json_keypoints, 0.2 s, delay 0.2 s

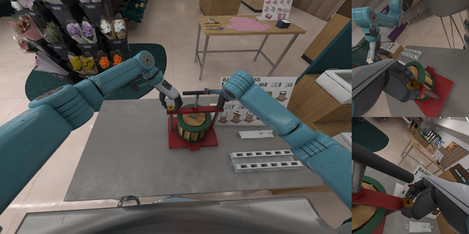R 513 -236 247, -1 1 -100, 91 -42 -1, 28, tips 14 25 125, 24 67 125, 7 68 126. L 511 1 246, 0 0 -100, 34 94 0, 27, tips 17 -26 124, 24 -68 126, 6 -68 125. Base. Head -3 53. Camera 112 -4 696, 60 -3 -80, -5 -100 0
{"right": {"points": [513.7, -237.0, 366.6, 491.3, -225.6, 246.9, 534.4, -245.8, 246.4], "thumb": [13.6, 25.3, 124.6], "index": [24.3, 67.3, 125.0], "middle": [6.9, 68.5, 125.6]}, "left": {"points": [510.4, 1.2, 365.9, 518.8, 23.4, 245.9, 503.1, -20.7, 245.8], "thumb": [17.0, -26.4, 124.3], "index": [24.0, -67.8, 125.6], "middle": [6.1, -68.5, 125.1]}, "base": [0.0, 0.0, 0.000], "head": [-0.051, 0.923]}

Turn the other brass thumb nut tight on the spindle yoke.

{"right": {"points": [514.1, -236.2, 366.2, 486.1, -232.6, 246.5, 539.8, -238.8, 246.0], "thumb": [13.7, 21.8, 124.5], "index": [24.3, 70.7, 124.9], "middle": [6.9, 72.2, 125.3]}, "left": {"points": [511.3, -0.1, 365.3, 512.5, 27.0, 245.4, 510.8, -26.6, 245.3], "thumb": [15.8, -22.1, 124.4], "index": [24.0, -70.5, 125.4], "middle": [6.1, -71.9, 124.8]}, "base": [0.0, -0.2, 0.000]}
